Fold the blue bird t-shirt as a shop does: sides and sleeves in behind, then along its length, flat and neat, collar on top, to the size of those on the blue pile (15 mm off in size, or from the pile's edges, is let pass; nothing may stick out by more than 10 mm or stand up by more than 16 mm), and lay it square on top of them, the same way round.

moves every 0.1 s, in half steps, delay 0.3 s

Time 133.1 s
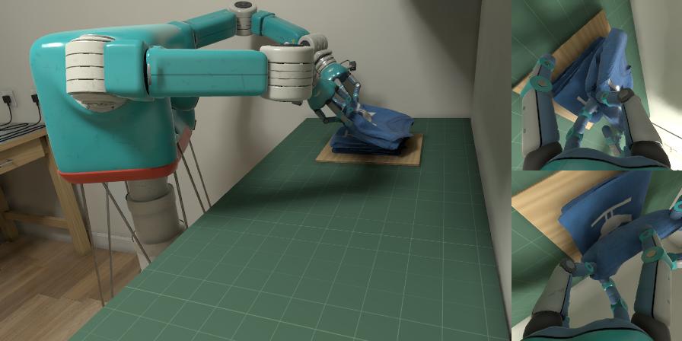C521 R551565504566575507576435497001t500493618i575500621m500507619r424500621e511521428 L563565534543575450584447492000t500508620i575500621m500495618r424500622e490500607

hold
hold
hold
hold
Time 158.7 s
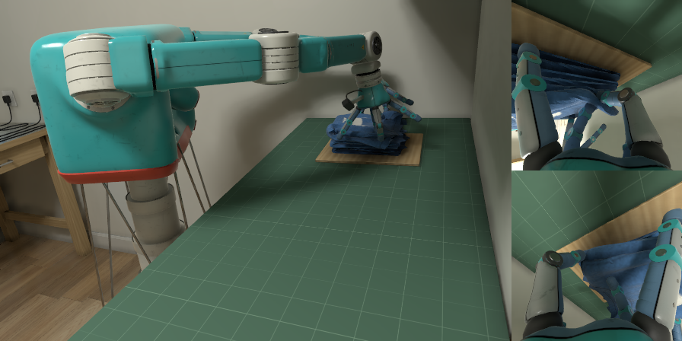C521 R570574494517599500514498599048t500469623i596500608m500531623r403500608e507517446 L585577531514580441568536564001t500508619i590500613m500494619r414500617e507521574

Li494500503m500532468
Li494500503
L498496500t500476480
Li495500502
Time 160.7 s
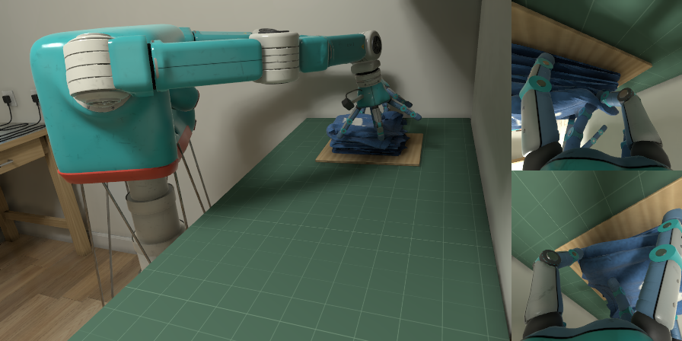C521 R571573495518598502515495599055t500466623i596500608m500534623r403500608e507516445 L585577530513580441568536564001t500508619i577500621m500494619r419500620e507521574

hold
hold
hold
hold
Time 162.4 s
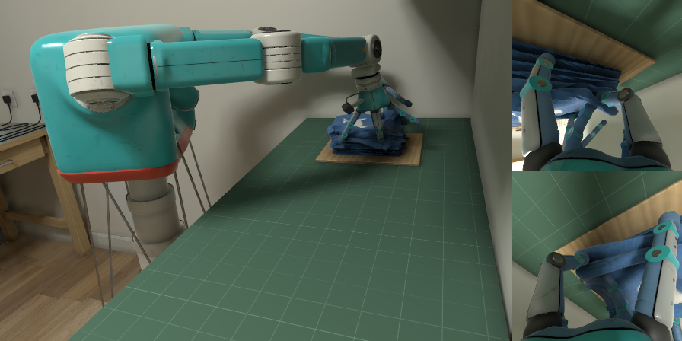C521 R570575494518598503515494599022t500480620i594500611m500515618r406500610e508517443 L584576529513580441568536564001t500508619i576500621m500494619r419500620e507520575

Rt500512494i494500504m500485492r506500504 L497494495
Rt500512495i494500504m500488495r506500504 L497494497
Rt500508498i495500503m500494500 Lt500480485i498500501m500528475r497500498
Rt500506499i495500503m500497502r504500503 Lt500481486i499500501m500527477
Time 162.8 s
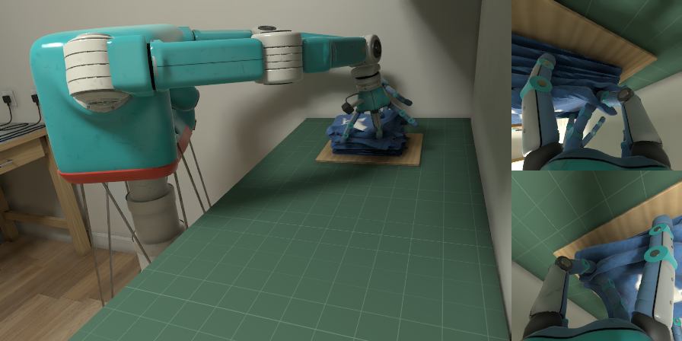C521 R570575494518598503515494599000t500489618i589500615m500503614r412500615e508516442 L583575527514580441568536564001t500508619i576500621m500494619r419500620e507519576

Rt500506499m500498502r504500502 Lt500479483m500530472
Rt500505499i497500502m500500502r502500501 Lt500476480m500532467
Rt500504499i499500500m500501502r498500498
Rt500503499i502500499m500502502r497500498
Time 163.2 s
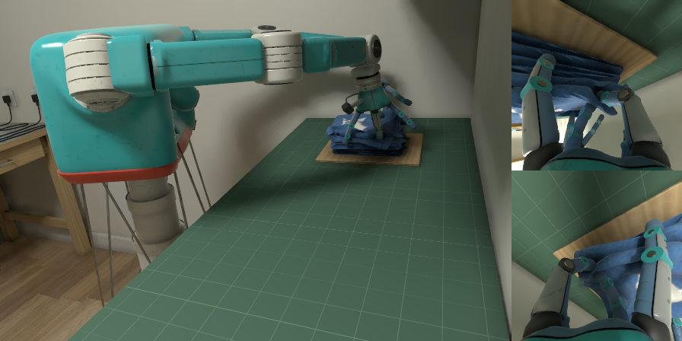C521 R570575494518598503515494599001t500489621i583500618m500503616r417500618e508516442 L583575527514580441568536564001t500508619i576500621m500494619r419500620e507519576

Rt500502499i504500497m500502502r497500498
Ri506500496m500502502r496500497
Rt500501500i506500496m500502502r495500497
Rt500509495m500489494r495500497
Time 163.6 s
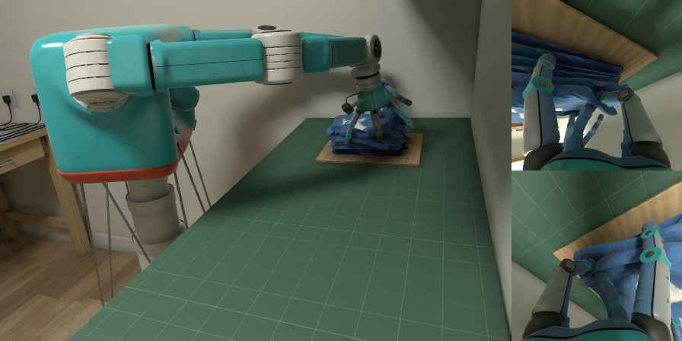C521 R570575494518598503515494599002t500489623i580500620m500504620r418500619e508516442 L583575527514580441568536564001t500508619i576500622m500494619r419500620e507519576

Rt500520487i502500499m500474480r498500499
R498498500t500528476i497500502m500464462r503500502
Rt500529475i495500503m500464460r505500503
Ri495500503r505500503
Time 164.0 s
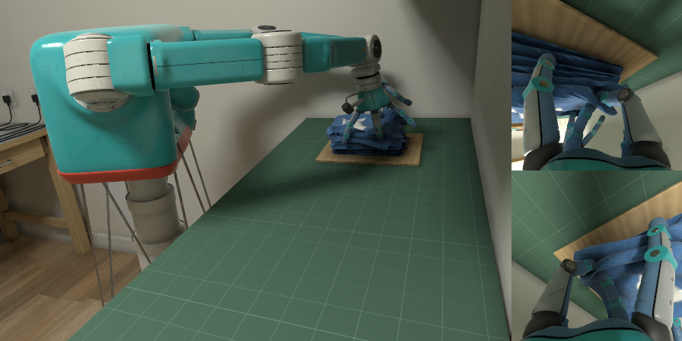C521 R570575494518598503515494599004t500490622i586500616m500507622r414500616e508516442 L583575527514580441568536564001t500508619i576500622m500494619r419500620e507519576

Ri495500503r505500503 Lr496500498
R498494500501500496500i495500503r505500503 L498494500498498500500
R498488500504498491500i495500503r505500503 L498490500496498499500
R497486497505498489500 L498488502495500497500i499500500
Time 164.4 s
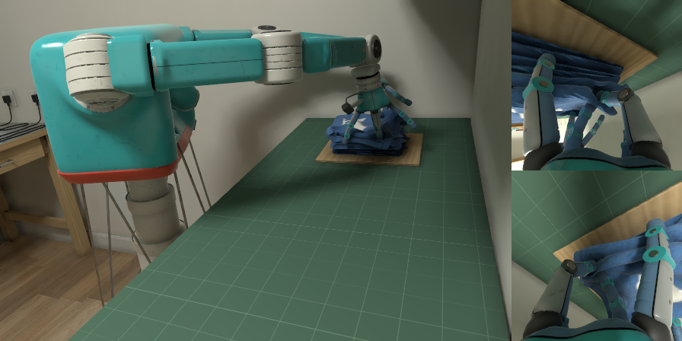C521 R570575494518598503515494599000t500491622i584500618m500505621r416500618e508516442 L583575527513580441568536564001t500508619i576500622m500494619r419500620e507519576

R494484499503498488500 L498486502495502497500
R494482501503498486500 L497486503495502497500r501500500
R494480501504498484500 L497484503493502496500
R494480499506498485500 L495484503493502496500r502500501
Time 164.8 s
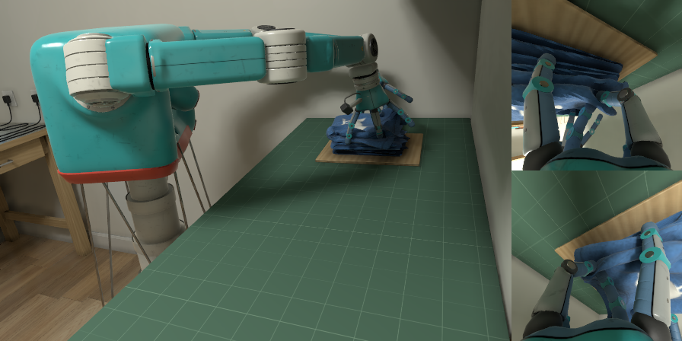C521 R570574494524597505514492599000t500491621i579500621m500505621r421500621e510515437 L583574527515578439568537563001t500508619i576500622m500494619r416500618e506519578

R494478501506498485500 L495484505493502494500r504500502
R492478500504498482500 L495482505491504494500r505500502
R492478500504498482500 L495480503491504494500r504500502
R491476502506496481500 L495480503491504494500r504500502
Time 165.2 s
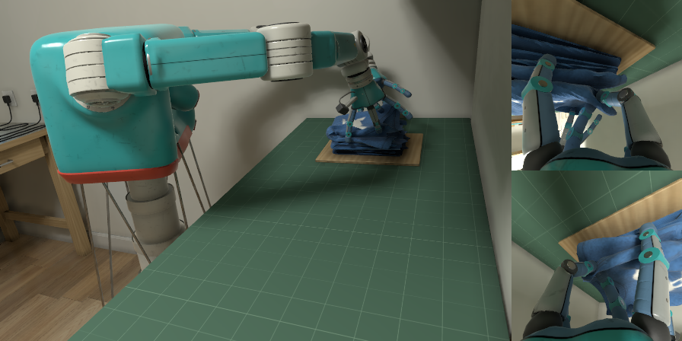C521 R569571494534594508511488599000t500491621i578500621m500505621r422500621e511513429 L583571528516574435570538560001t500508619i575500622m500494619r417500618e505519581

R489476502506496481500 L493478503491504494500r503500501
R489474502505494479500 L491478502490504491500r503500501
R489472502505494479500 L491478504490504491500
R489472504507494477500 L491476504488504491500
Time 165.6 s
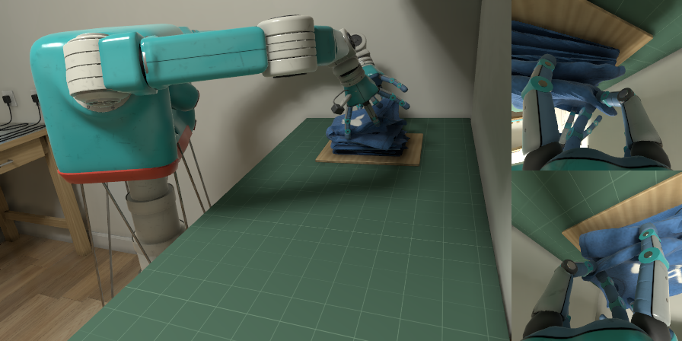C521 R568566494546588512507483598000t500491621i578500621m500505621r422500621e512510423 L582567528517569430574538556001t500508619i575500622m500494619r422500621e504519585

R489474504507492477500 L489474504488504489500
R485474503507492477500 L487474505488506489500
R483472504507492477500e499490479 L487472505489506487500
R485472505505490477500 L486474507489506487500
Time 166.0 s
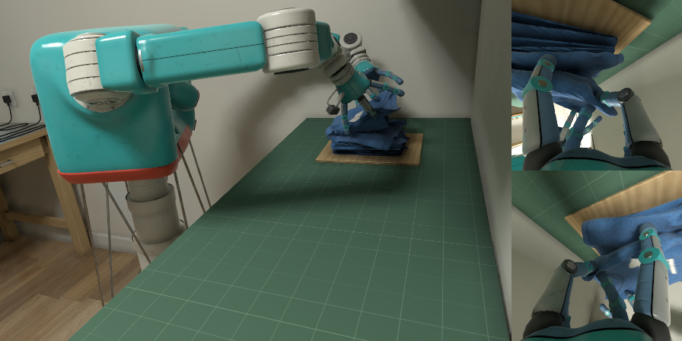C521 R566561495560578518500478597000t500492621i578500621m500505621r422500621e512508417 L581562529519562424578538550001t500508619i575500622m500494619r425500622e502519590

R484472507503490476500 L484474507489504487500
R487482503502494484500 L488480506492502490500
R494490501 L494490501497502495500
R498496500500500498500
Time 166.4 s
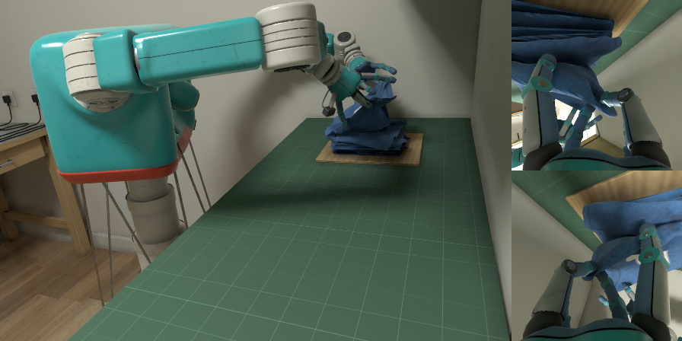C521 R564555496571566526489474596000t500492621i578500621m500505621r422500621e512506412 L578557530521553418583534544001t500508619i575500622m500494619r425500622e498521596

hold
hold
hold
hold
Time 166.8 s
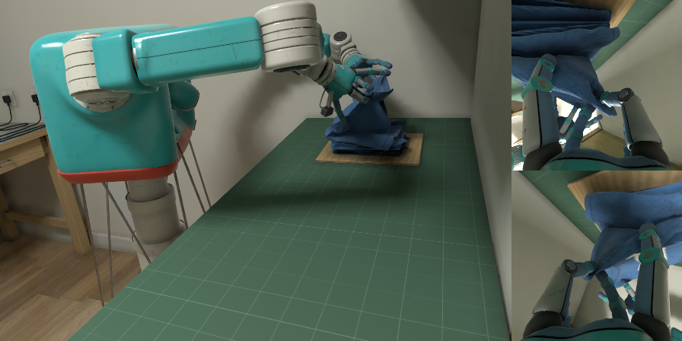C521 R562553496575560529484474595000t500492621i578500621m500505621r422500621e512506411 L577555531523550416585532542001t500508619i575500622m500494619r425500622e497521599

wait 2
R491486504500496492500 L491486504495502495500
R484478507500494484500 L484478507492504488500
R480474508499494479500 L482476508491502486500
R480474508499494479500 L482474508491502486500
R482476506501494480500 L482476508493502486500e480500526
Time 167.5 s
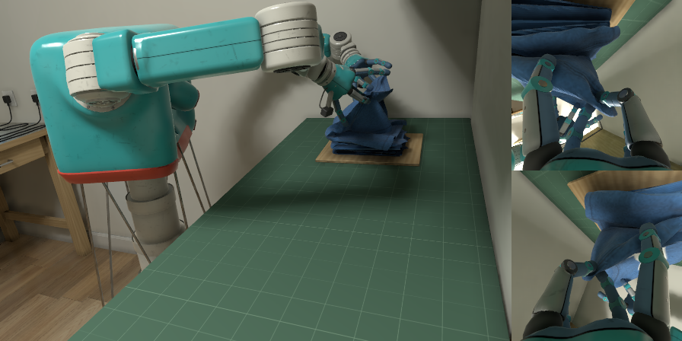C521 R562552496576558530482474595000t500492621i578500621m500505621r422500621e512506411 L577554531523548415586531541001t500508619i575500622m500494619r425500622e496522600

R480476508500494482500 L482476508493502484500e478502526
R478478507498494481500 L478478507491502484500e480506524
R477478509498494481500 L478478507491502486500e476510523
R477482509496496483500 L477482509493502486500
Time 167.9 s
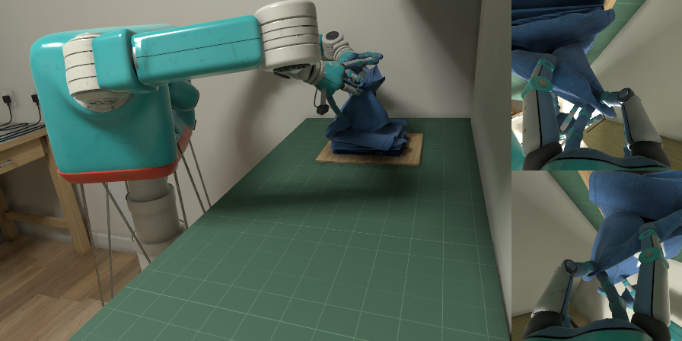C521 R558547498582546533474478594000t500492621i578500621m500505621r422500621e512506410 L573549533526540412589524538001t500508619i575500622m500494619r425500622e491522606

R477482509496496483500 L477482509493502486500
R477484509496496483500 L479484510493502486500
R477486509495498485500 L480486508493500486500
R477486509495498487500 L480488508495500487500
